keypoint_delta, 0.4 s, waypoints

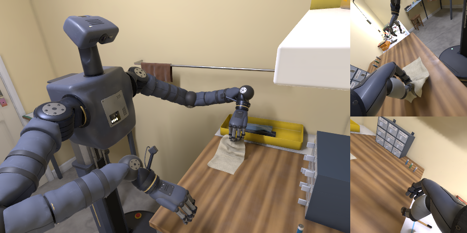R -22 553 460, 18 98 10, 92 -13 -37, 34, tips 15 23 124, 21 71 125, 4 71 125, -12 72 121, -28 74 109. L 230 548 848, -8 100 0, 47 3 88, 0, tips 12 -44 122, 17 -56 126, 4 -57 125, -13 -49 122, -27 -52 109. Base. Camera 768, -4 44 90, 100 8 0

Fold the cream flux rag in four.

R500500500496500501504499498t500500500i500500500m500500500r500500500l500500500 L493477490496501490497499490t506479490i503518493m501507497r500500500l500500500 B500500500
